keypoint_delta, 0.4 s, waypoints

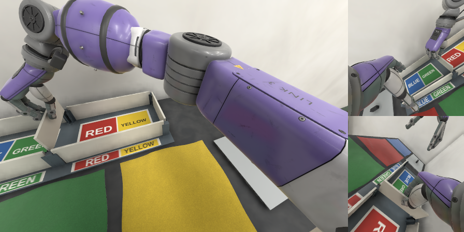R -335 232 263, -6 100 6, -89 -3 -46, 0, tips 14 38 125, 19 54 126, 4 53 125, -13 52 121. L -454 110 110, 0 100 0, 34 0 -94, 96, tips 15 12 123, 21 -106 124, 4 -106 125, -12 -107 122. Base. Head -20 41. Camera 338, 0 66 75, 100 0 0

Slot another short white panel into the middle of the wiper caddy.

R498503504506500496498499492t498520492i500486494m501495498r500499499 B500500500
